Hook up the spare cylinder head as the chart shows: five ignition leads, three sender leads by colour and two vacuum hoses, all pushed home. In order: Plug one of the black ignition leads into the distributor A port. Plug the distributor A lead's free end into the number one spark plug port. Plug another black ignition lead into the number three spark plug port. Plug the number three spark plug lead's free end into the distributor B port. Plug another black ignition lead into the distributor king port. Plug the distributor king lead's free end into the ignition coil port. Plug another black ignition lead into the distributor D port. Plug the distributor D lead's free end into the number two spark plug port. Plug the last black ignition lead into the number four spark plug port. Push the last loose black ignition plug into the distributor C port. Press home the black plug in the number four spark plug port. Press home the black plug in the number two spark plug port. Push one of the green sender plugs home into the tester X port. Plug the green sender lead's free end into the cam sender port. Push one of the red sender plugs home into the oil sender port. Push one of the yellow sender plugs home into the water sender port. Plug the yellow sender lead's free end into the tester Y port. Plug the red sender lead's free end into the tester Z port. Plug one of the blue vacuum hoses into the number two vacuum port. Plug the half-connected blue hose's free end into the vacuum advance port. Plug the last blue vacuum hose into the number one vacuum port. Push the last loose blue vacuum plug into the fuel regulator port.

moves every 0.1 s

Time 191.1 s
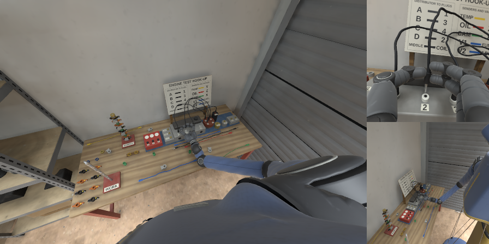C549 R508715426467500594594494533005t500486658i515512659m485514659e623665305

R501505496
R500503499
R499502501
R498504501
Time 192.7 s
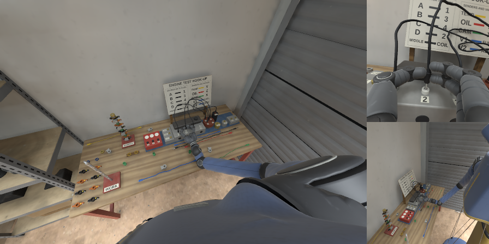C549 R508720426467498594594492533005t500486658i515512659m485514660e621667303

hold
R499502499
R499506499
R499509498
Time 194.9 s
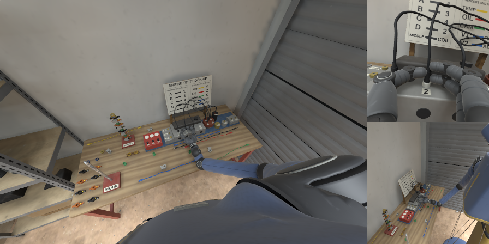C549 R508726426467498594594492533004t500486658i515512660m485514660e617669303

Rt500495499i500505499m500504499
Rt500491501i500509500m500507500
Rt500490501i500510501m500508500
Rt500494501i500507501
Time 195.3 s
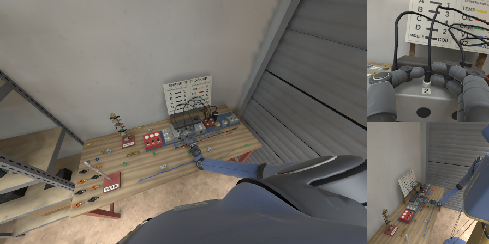C549 R508726425467498594594492533018t500479658i515519660m485520660e618669303

Ri500502500m500502500
hold
hold
hold
R500498496
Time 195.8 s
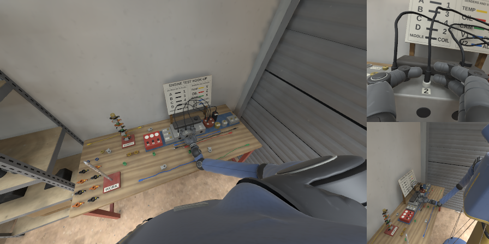C549 R508726425467498594594492533023t500476658i515522660m485522660e618669303

R502498492
R505494485
R508488474e519493492
R517483472498500501500
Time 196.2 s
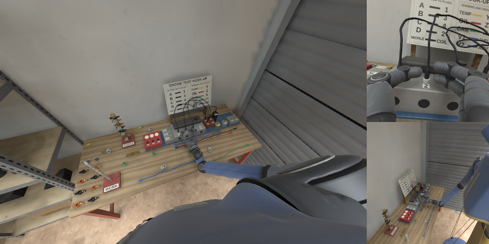C549 R511723417467499594594492533023t500476658i515522660m485522660e622667300

R532484484492500502500
R546490502488500502500e550464502
R554498519485500500500e550455512
R557505529483500497500e548450517
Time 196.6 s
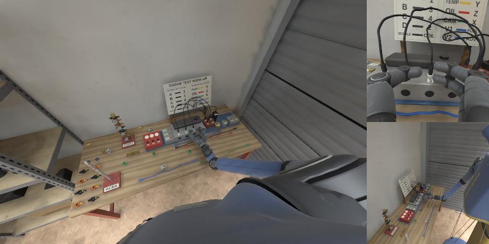C549 R528721419468512594594499533023t500476658i515522660m485522660e641654301

R559505532483500495500e546447518
R561505529483500494500e543445518
R562505526483500494500e539443516
R563505523482499494500e534444515
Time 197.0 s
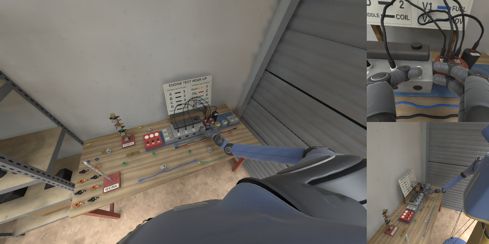C549 R553725431470536588595500532023t500476658i515522660m485522660e657633307

R563506520482499493500e530446513
R565506516481500493500e526449512
R566506512481500493500e521453511
R566505510480499493500e516458511
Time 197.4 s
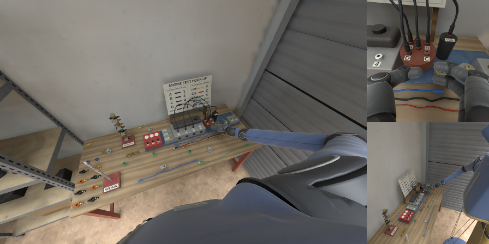C549 R584730439475563574594499533023t500476658i515522660m485522660e668612311

R566506506480499493500e511465511
R566505504479500493500e507476508
R567505503478500492500e501489507
R565506502477500492500e494498512
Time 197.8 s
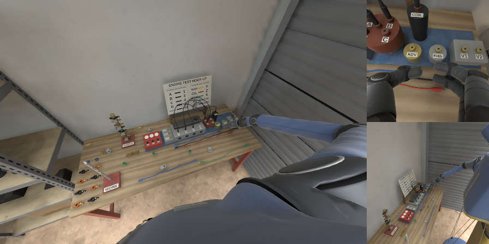C549 R613734440482583553594499533023t500476658i515522660m485522660e672600314

R561506502476500492500
R552505503474500491500e474518531
R533504503473500490500e460532538
R514504502474500490500e446542547
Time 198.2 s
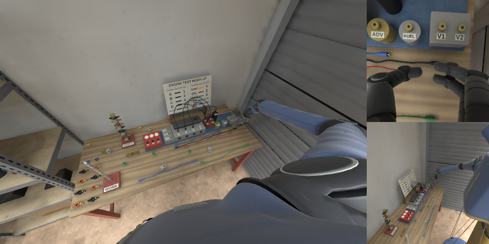C549 R632737441493597521594500533023t500476658i515522660m485522660e664605323

R502503501478500491500e443538548
R497502500483500493500
R495501499489500496500
hold
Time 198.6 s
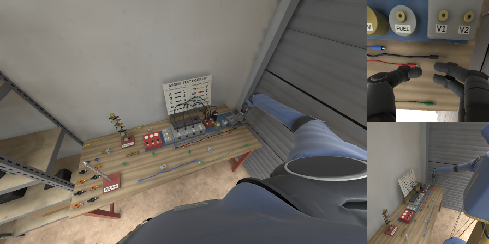C549 R633738440499600501595500533023t500476658i515522660m485522660e649614337

hold
hold
hold
hold
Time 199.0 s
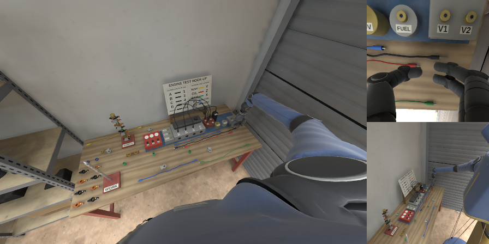C549 R633738440500600500594500533023t500476658i515522660m485522660e647614338

hold
R498498499
R498498499
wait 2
R498507501499499504500
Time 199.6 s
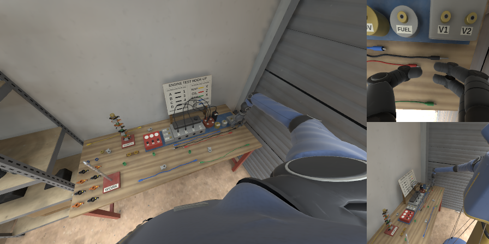C549 R633738441500600500594500533023t500476658i515522660m485522660e647615339

R496517504497499508500
R496524505496499509500
R495526505497499509500
R496523502498499507500
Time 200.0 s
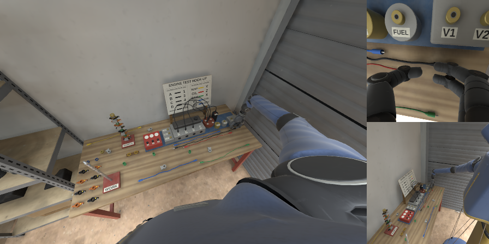C549 R631748443487599495593514534023t500476658i515522660m485522660e635619347

R498517500
R502509492
R505504482
R508500475
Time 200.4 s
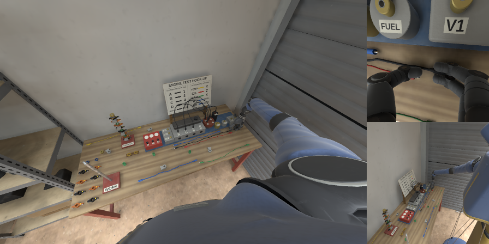C549 R632754440485599494592516534022t500476658i515521660m485522660e633621347

R508498474e522500481
R507492477i500500501
R504483484
R502473492500496500500
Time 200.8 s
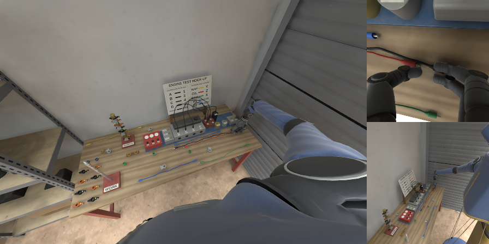C549 R634751432485599495593516534023t500476658i515522660m485522660e644620338

R503467497501490499500
R506471501503479498500e508480506
R509480502504469496500
R510485504505464495500
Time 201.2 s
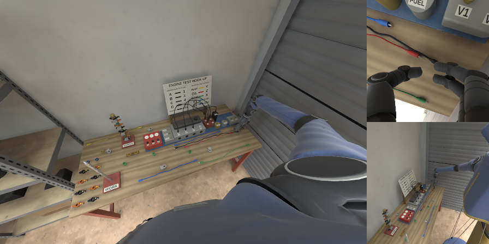C549 R636741432489599495583512554023t500476658i515522660m485522660e651611337

R509488503505462495500
R510489503504462495500
R508492502504462496500
R506496501503462497500
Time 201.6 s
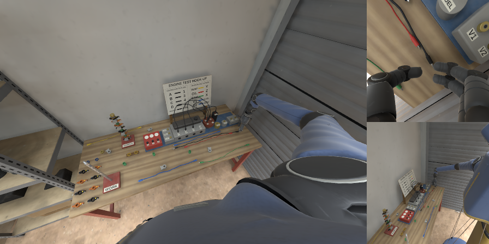C549 R641737434499600499536502593023t500476658i515522660m485522660e654606336

R503501500502462498500
R499504499501469499500
R499502499500479500500
R499500499500489500500
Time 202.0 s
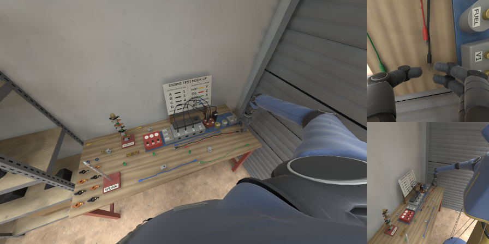C549 R642739435500600500492500600023t500476658i515522660m485522660e654604337

hold
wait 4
R500498498
hold
R500497498
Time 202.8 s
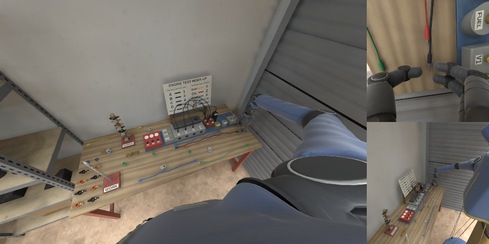C549 R643739434500600500489500599023t500476658i515522660m485522660e655604337

hold
hold
R496508499500499500500
R492519500
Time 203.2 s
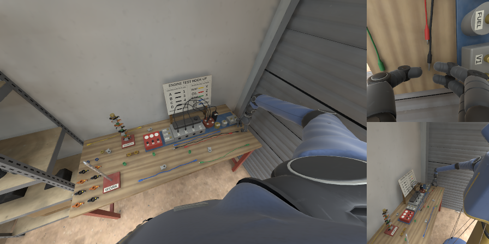C549 R642740435500600500488500599023t500476658i515522660m485522660e654605337

R488527500500499500500
R489529500
R492525499501499500500
R497518499
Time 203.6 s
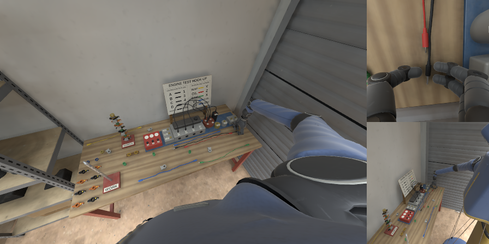C549 R638752435500600499487501599023t500476658i515522660m485522660e647612340

R500511499
R500506498
hold
R499499498
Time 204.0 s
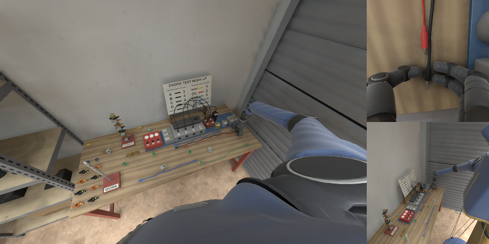C549 R638756435500600500487500599022t500476658i515521660m485522660e646614340

hold
hold
R498499499t500505500i500495500m500495500
hold
R498499498i500495500m500495500
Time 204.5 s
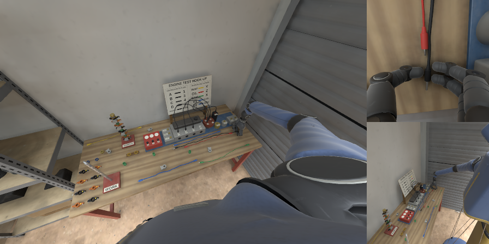C549 R638756435500600500487500599016t500480658i515518660m485519660e646614340

Rt500503500i500495500m500495500
Rt500503500i500495500m500495500
Ri500495500m500495500
Rt500498500i500495500m500500501
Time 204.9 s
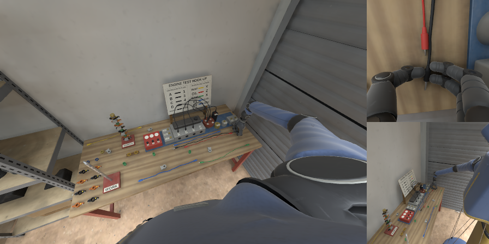C549 R638756435500600500487500599008t500483658i515513660m485514660e646614340

Rt500499500i500500501m500499500
Rt500506497i500496497m500495497
R499498498t500513494i500492495m500490495
R500492499t500516491i500488493m500487493
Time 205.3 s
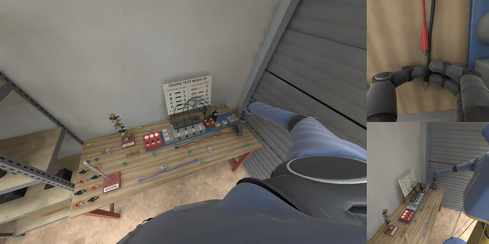C549 R638756435500600500487500599005t500484657i515512659m485513659e646614340

R501483499t500515492
R500468499500501500500m500487493
R500456497500503501500
R499446496502509505500t500514492i500487493
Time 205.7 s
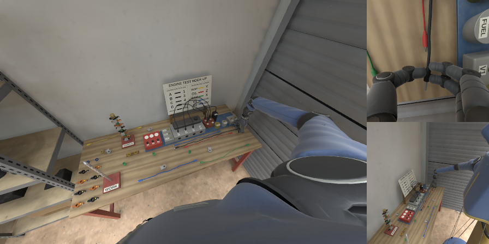C549 R638745435500600501489499599004t500485657i515511659m485513659e652608337

R499442494504516510500
R499439493505521514500
R498438492505523515500
R498438492505524516500e536458466
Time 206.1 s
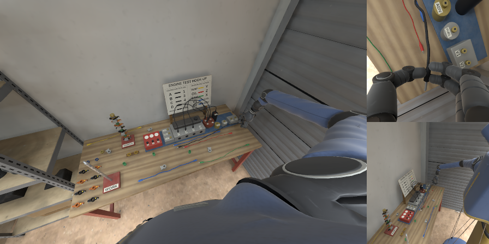C549 R637718433484598511521492597004t500485657i515511659m485513659e668595325

R497438492506525516500
R498438492506524516500
R498440492506523516500
R499442491506521516500
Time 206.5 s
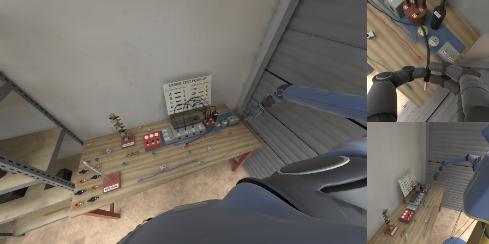C549 R636693430471592527555492583004t500485657i515511660m485513659e681571310

R499444489506518515500
R502446487506514515500e511430476
R506446484507511515500
R511445480508508514500
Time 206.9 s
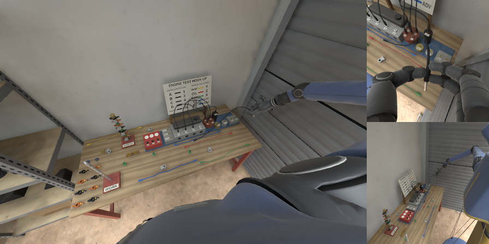C549 R637671425462583541571498570004t500485657i515511660m485513659e687540300

R516445475508504513500
R519445472509500513500
R522446470509497512500
R524448470510494512500
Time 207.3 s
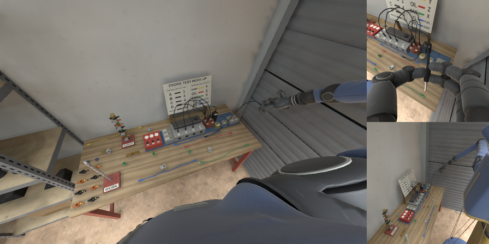C549 R645649415450570550571501570004t500485657i515511660m485513659e686515287

R524449470510493512500
R524451470509493511500
R521455472509494510500
R519460475508495509500
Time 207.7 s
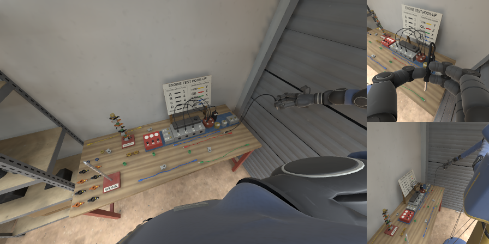C549 R654630404437556553565501576004t500485657i515511660m485513659e685505273

R515464478508495508500e507510470
R512467479507495508500e509517467
R509470480507496508500e510523467
R499481485507498507500e510526475
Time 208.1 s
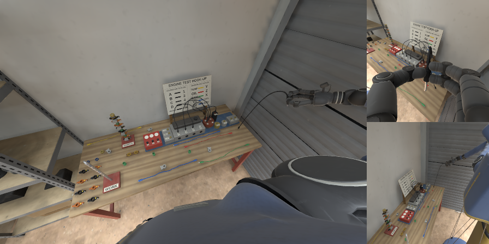C549 R659617396429544555561500579004t500485657i515511660m485513659e688508258

R476508497505502505500
R455531509503506504500
R447541515503507504500
R447541516503508504500
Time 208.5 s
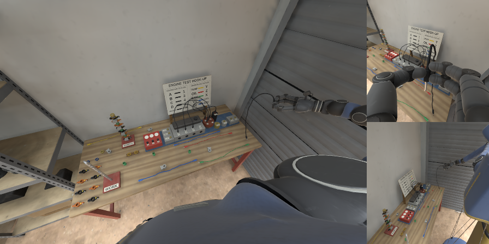C549 R641629400431537562567500574004t500485657i515511660m485513659e691518259

R447540515504508504500
R447539513504508503500
R446538512504508503500
R445538512505509504500
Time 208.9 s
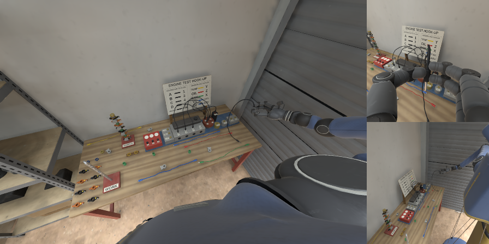C549 R619646406436530571574500567004t500485657i515511660m485513659e692532272

R445539513505509504500
R445539514505509504500
R445538514505509504500
R445538513505509503500
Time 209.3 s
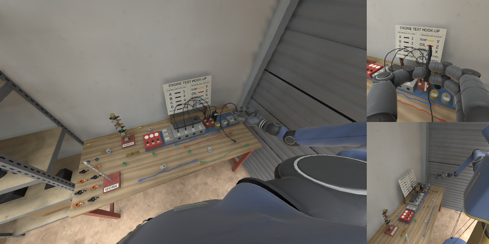C549 R597662412444521580582500557004t500485657i515511660m485513659e689552293

R447537512505509503500
R448536512506508503500
R450537511506508503500
R451537512505508503500
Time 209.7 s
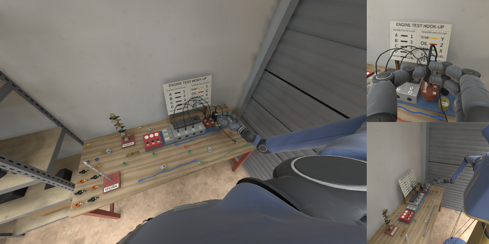C549 R576677418452512587587500549004t500485657i515511660m485513659e679576314

R452537512505508502500
R452538511505508502500e454567538
R454541510505508502500e450568533
R456542510505508502500e448567526
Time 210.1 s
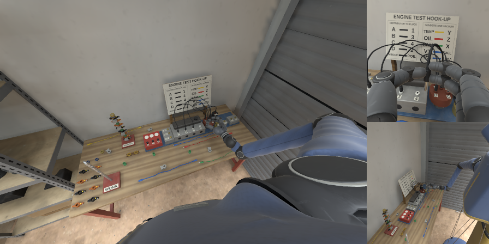C549 R558694423460505592592500540004t500485657i515511660m485513659e662602330

R460542513505507501500e452567513
R464542516504506500500e458566498
R474536520503505499500e467553492
R483528524502503497500e472534499
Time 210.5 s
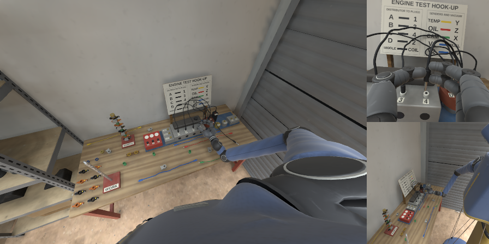C549 R545709431466499594594498534004t500485657i515511660m485513659e645627332

R491518523
R495511516500501498500
R498505508
R498501502
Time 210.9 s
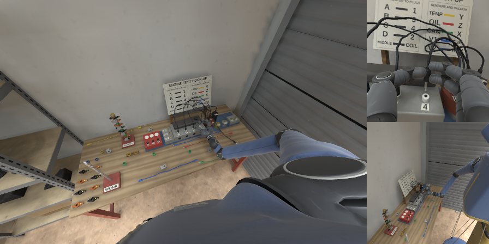C549 R543714438467500594594495533004t500485657i515511660m485513660e638633333

R499499499500500499500
hold
hold
hold
R502504497502500501500
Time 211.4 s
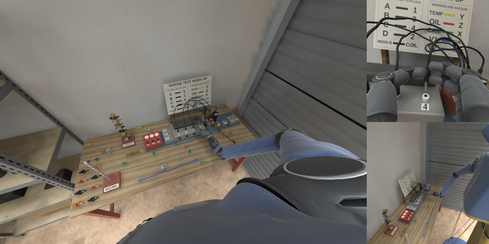C549 R543714438467500594594495533004t500485657i515511660m485513660e638633333

R504509496503500502500
R503509496
R501503500
R498502501501500500500
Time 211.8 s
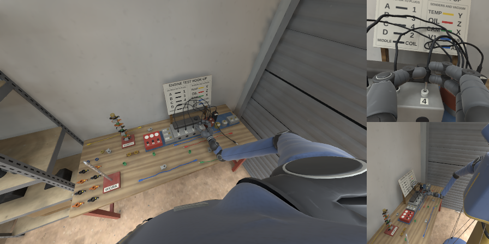C549 R544718437467497594594496533004t500485657i515511660m485513660e636636332

R498503501
R498506500
R500506499
R500504498
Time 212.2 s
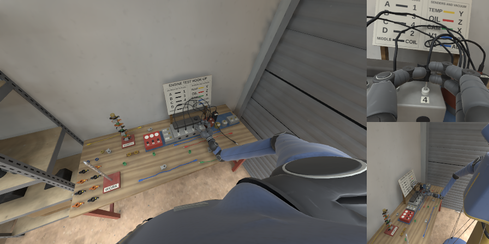C549 R544720438467496594594495533004t500485657i515511660m485513660e634639331

hold
hold
hold
R500502498
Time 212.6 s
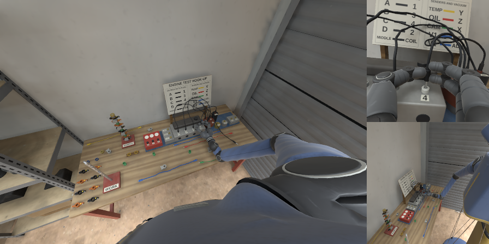C549 R544721438467496594594495533004t500485658i515511660m485513660e634639331

R500505498
R499509498
R500512498
R500513498
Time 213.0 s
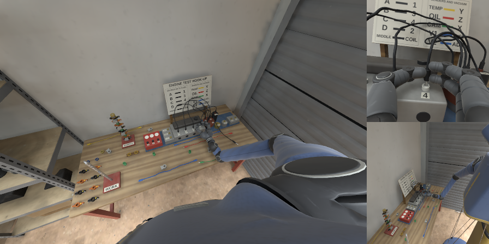C549 R544724439467496594594496533004t500485658i515511660m485513660e632641331

R500511497
R500509497t500515491m500486493
R500509496
R500507496
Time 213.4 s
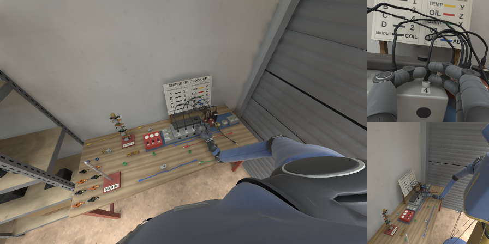C549 R544727439467496594594496533003t500485658i515510660m485512660e631643330

Re500507492
R500500497
R500497497500500500500e504504492
R500496498e502503494
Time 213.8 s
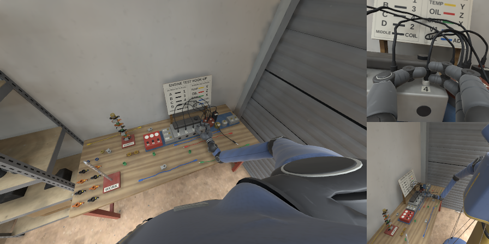C549 R544727438467496594594496533003t500485658i515510660m485512660e632644328

hold
hold
hold
hold
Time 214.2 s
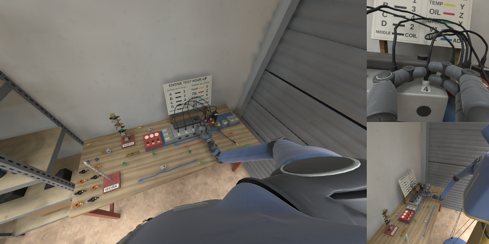C549 R544727438467496594594496533003t500485658i515510660m485512660e632645327

hold
hold
Rt500514491i500489494m500487493
Rt500506496i500497497m500495497
Rt500496500i500507500m500505499
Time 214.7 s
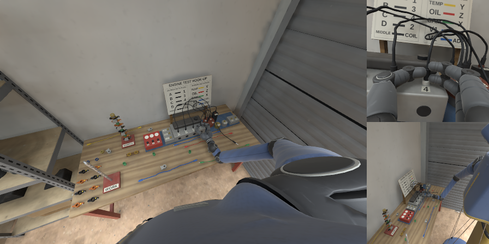C549 R544727438467496594594496533003t500485658i515510660m485512660e632645326

R500497498t500492501i500511500m500509500
Rt500491502i500512501m500510500
Rt500493500i500507501m500507501
Rt500498499
